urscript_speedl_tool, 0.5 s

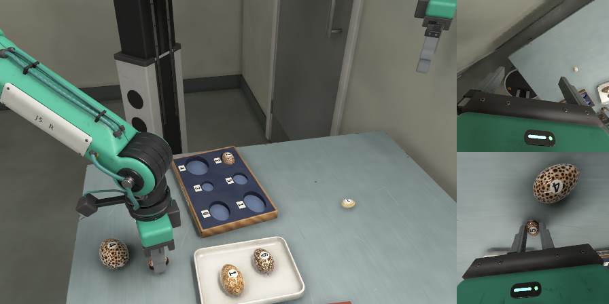R -126 544 450, 0 100 0, -36 0 93, 25. L 413 303 776, 0 100 0, -50 0 -87, 110. Camera 1412, 0 58 82, 100 0 0

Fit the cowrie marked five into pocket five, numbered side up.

speedl(in_tool([-0.011, 0.008, -0.093, 0.00, 0.00, -0.35]), a=5) # right
rq_move(212) # right
speedl(in_tool([0.000, 0.000, 0.000, 0.00, 0.00, 0.00]), a=5) # left
rq_move(0) # left
